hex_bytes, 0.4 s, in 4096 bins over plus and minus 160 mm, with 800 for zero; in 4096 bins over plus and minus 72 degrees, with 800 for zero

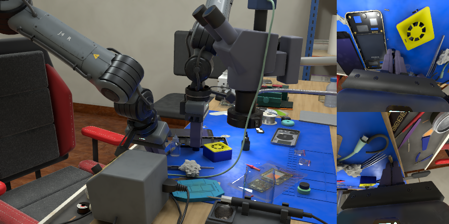R -18 390 907, 25 82 52, -90 0 44, 7. L 84 382 992, 0 100 0, -25 0 -97, 9. Base. Camera 1160, 1 29 96, 100 -2 0

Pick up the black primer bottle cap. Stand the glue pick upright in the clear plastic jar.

68981962481182178BFEF80F7145EE802801846FFF800800800
